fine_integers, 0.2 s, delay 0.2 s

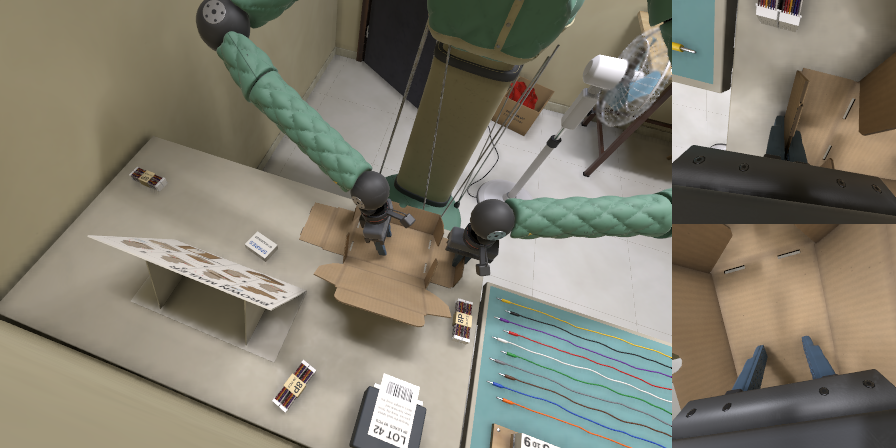R 605 -7 817, -5 33 -94, 99 16 0, 50. L 566 188 816, 0 0 -100, 16 -99 0, 2. Base. Camera 1101 50 1641, -50 -20 -84, -45 89 5
60457,-698,81724,-18547,-21858,-3171,4984,56633,18825,81634,31269,2550,21,234,0,0,0

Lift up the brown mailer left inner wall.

60384,-832,80886,-18564,-21900,-3091,4996,56741,18777,83091,31347,2543,1,48,1,11,3
